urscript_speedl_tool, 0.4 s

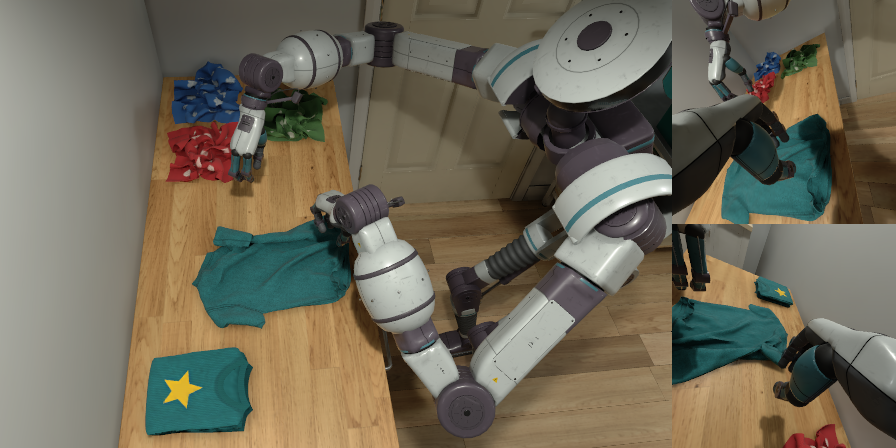R -164 1048 984, 1 100 0, -41 1 -91, 28, tips 22 35 152, 30 82 154, 6 84 154. L 53 1053 791, 0 100 -1, 54 -1 -84, 36, tips 22 -30 153, 30 -86 154, 6 -86 154. Base. Camera 2019, 4 79 61, 100 -5 0

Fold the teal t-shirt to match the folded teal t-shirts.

speedl(in_tool([-0.031, 0.094, 0.072, 0.00, -0.01, -0.18]), a=5) # right
rq_move(185) # right
set_thumb([-0.001, -0.010, 0.002]) # right
set_index([0.000, 0.007, 0.002]) # right
set_middle([0.000, -0.001, 0.002]) # right
speedl(in_tool([0.058, -0.130, 0.072, 0.00, 0.00, 0.38]), a=5) # left
rq_move(176) # left
set_thumb([0.000, 0.000, 0.000]) # left
set_index([0.000, 0.000, 0.000]) # left
set_middle([0.000, 0.000, 0.000]) # left
set_base([0.000, 0.000, 0.000])
